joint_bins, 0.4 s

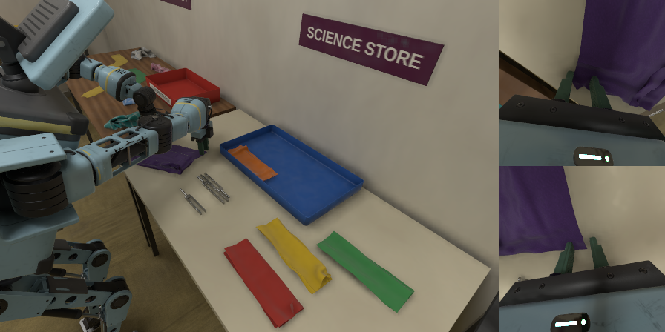R joints 109 -17 -90 20 84 -82 -81, 632 35 13, 0 -1 -100, 88 48 -1, 30. L joints 126 45 -116 103 91 -68 -5, 499 244 13, -2 -1 -100, -88 -47 2, 31. Torso joints 372. Base. Camera 105 -842 714, 53 58 -62, 75 -66 2

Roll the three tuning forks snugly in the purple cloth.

127 126 128 123 127 130 125 59 128 128 128 128 127 129 129 63 128 128 128 128
